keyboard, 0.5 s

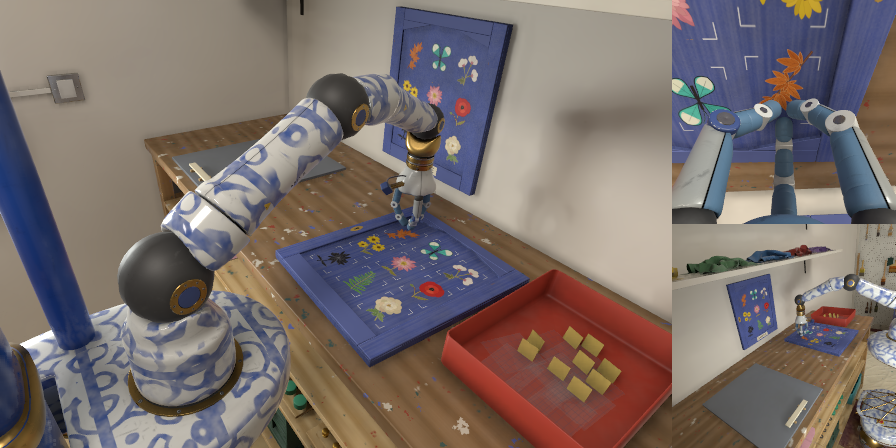R 197 548 893, -1 100 2, -6 -2 100, 8, tips 0 -12 147, 10 6 147, -10 6 147. Base. Camera 593, 2 53 85, 100 -3 0

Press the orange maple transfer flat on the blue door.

> a19 f4 s30 k5 e10 j1
